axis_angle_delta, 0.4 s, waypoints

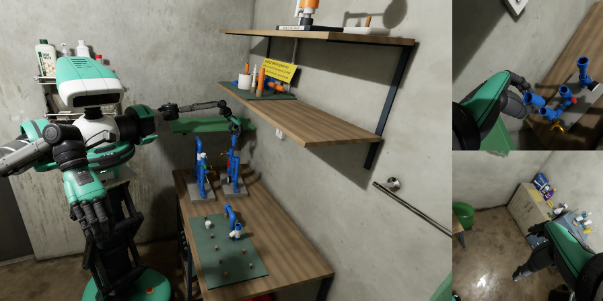R 535 -205 502, 0 0 -100, 100 0 0, 96, tips 15 -12 123, 21 106 124, 4 106 125, -13 107 122, -28 104 102. L 85 823 334, 0 -1 -100, -82 -57 0, 21, tips 15 -28 124, 24 -64 126, 6 -64 125, -10 -43 56, -22 -42 51. Base. Camera 1085 -368 939, -61 68 -42, 72 69 7

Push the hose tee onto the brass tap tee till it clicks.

right position: 0.0 -0.1 0.0; rotation: 0.52 -0.85 -0.04 0.1
left position: -1.8 3.5 -0.3; rotation: 0.11 0.03 -0.99 4.7; gripper: 0.7; thumb: 0.3 -2.1 -0.6; index: -0.2 1.2 -0.4; middle: 0.0 0.9 -0.3; ring: 0.0 0.1 0.1; little: 0.1 0.1 0.1
base: 0.0 0.0 -0.1
